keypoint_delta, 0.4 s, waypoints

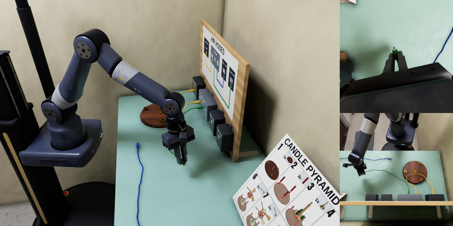R 17 687 751, 11 98 -17, -85 0 -52, 13. Base. Camera 776, -2 54 84, 100 4 0

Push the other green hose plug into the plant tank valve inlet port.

R516475540495500513528500514 B500500500
